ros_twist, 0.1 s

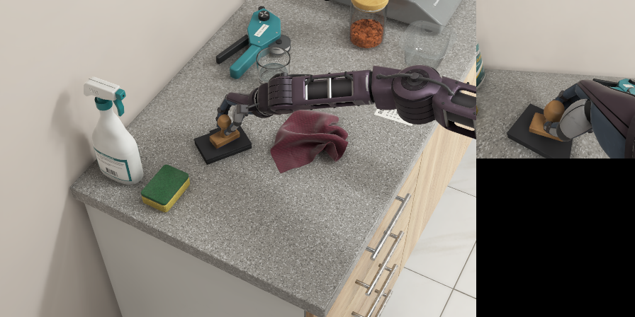R 573 -638 973, 46 3 -89, 19 -98 7, 11, tips 12 27 104, 20 51 105, 5 50 105, -9 35 47, -18 35 43. Camera 757 489 2144, -12 -66 -75, -97 24 -5

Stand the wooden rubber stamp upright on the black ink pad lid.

twist: {linear: {x: 0.000, y: 0.000, z: 0.000}, angular: {x: 0.00, y: 0.00, z: 0.00}}
gripper: {position: 0.027}
thumb: {thumb_x: 0.000, thumb_y: -0.070, thumb_z: 0.002}
index: {index_x: 0.002, index_y: 0.084, index_z: 0.001}
middle: {middle_x: 0.000, middle_y: 0.074, middle_z: 0.002}
ring: {ring_x: 0.002, ring_y: -0.002, ring_z: 0.013}
little: {little_x: -0.003, little_y: 0.000, little_z: 0.010}
